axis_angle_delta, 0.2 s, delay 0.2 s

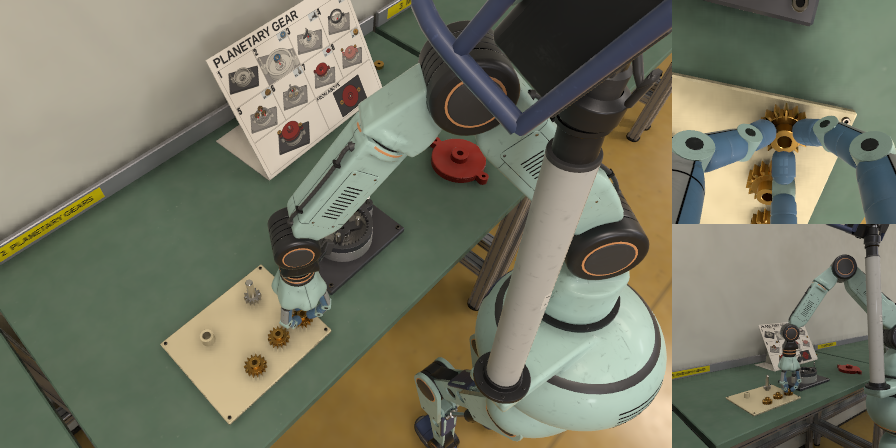R 213 407 36, 1 1 -100, -100 10 0, 15, tips 0 -15 146, 14 8 146, -13 7 146. Base. Camera -216 601 969, 49 -31 -81, -54 -84 -1

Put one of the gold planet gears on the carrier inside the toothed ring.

position: 0.2 -0.2 2.0; rotation: 0.00 0.01 -1.00 4.3; gripper: 0.0; thumb: 0.0 0.6 -0.3; index: -0.9 -0.6 -0.5; middle: 1.0 -0.5 -0.5
base: 0.0 0.0 0.0
